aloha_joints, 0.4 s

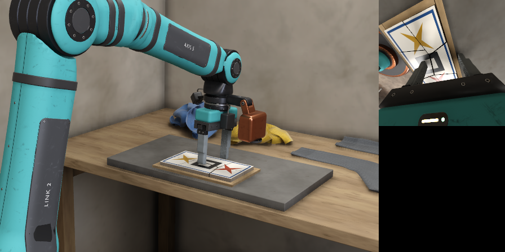R joints -7 8 103 0 74 96, 696 72 45, -8 -1 -100, 100 0 -8, 77. Camera -461 -848 532, 73 63 -27, 66 -75 2
[-0.114, 0.137, 1.796, -0.002, 1.290, 1.682, 0.70]

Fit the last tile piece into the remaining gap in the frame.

[-0.106, 0.106, 1.774, -0.006, 1.310, 1.676, 0.70]
